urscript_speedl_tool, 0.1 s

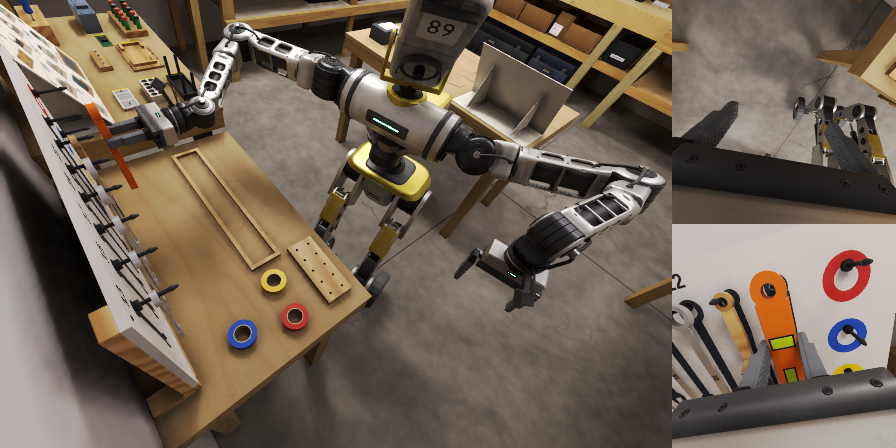R -425 484 550, -77 0 -64, -64 0 77, 33. L 413 549 280, 0 100 0, -82 0 58, 110. Base. Camera 760, 12 79 60, 99 -16 0

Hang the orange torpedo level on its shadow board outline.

speedl(in_tool([0.007, -0.005, 0.046, 0.01, 0.04, 0.08]), a=5) # right
rq_move(255) # right
speedl(in_tool([0.000, 0.000, 0.000, 0.00, 0.00, 0.00]), a=5) # left
rq_move(0) # left
set_base([0.000, 0.000, 0.00])
